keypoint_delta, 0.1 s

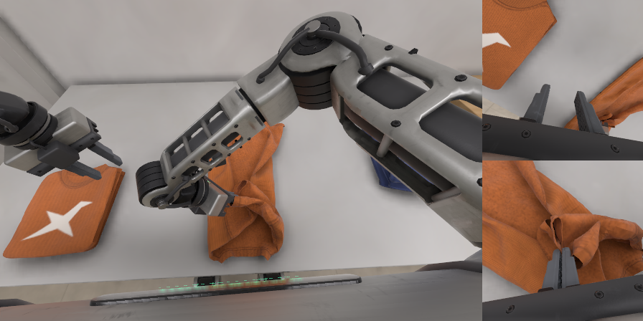R -23 430 186, 54 81 24, 70 -27 -66, 2. L -288 316 206, 17 98 12, 79 -21 58, 39. Base. Head -4 55. Camera 1277, 0 82 57, 100 0 0

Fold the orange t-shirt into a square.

R500500500492503508508497492 B500500500 E500500
